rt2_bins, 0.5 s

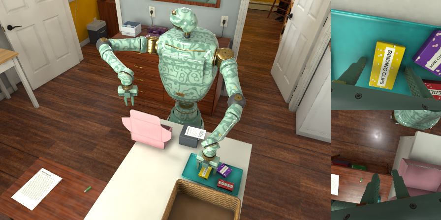R 425 -236 178, 0 -1 -100, -43 90 0, 27. L 601 320 19, -1 0 -100, 8 100 0, 80. Base. Camera 1352 415 1088, -69 -30 -66, -40 92 -1

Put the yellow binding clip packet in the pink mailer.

0 128 128 128 128 128 128 193 128 128 128 128 128 128 87 128 128 128
